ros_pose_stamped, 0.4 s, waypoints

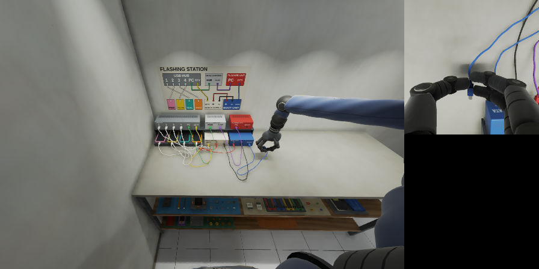R 715 -554 70, 0 1 -100, 26 97 1, 1, tips 0 -14 158, 15 5 159, -15 13 160. Base. Camera 139 -23 766, 76 -11 -65, -15 -99 -1
pose: {position: {x: 0.7147, y: -0.5545, z: 0.0697}, orientation: {x: 0.129, y: 0.992, z: 0.004, w: 0.002}}
gripper: {position: 0.0011}
thumb: {thumb_x: 0.0000, thumb_y: -0.0144, thumb_z: 0.1581}
index: {index_x: 0.0152, index_y: 0.0051, index_z: 0.1590}
middle: {middle_x: -0.0152, middle_y: 0.0133, middle_z: 0.1597}
base: {forward: 0.0000, left: 0.0000, turn_left: 0.000}

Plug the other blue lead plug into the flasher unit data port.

pose: {position: {x: 0.7929, y: -0.5125, z: 0.0990}, orientation: {x: 0.302, y: 0.953, z: 0.001, w: 0.000}}
gripper: {position: 0.0004}
thumb: {thumb_x: 0.0000, thumb_y: -0.0057, thumb_z: 0.1535}
index: {index_x: 0.0152, index_y: -0.0008, index_z: 0.1559}
middle: {middle_x: -0.0152, middle_y: 0.0047, middle_z: 0.1558}
base: {forward: -0.0001, left: -0.0001, turn_left: -0.001}
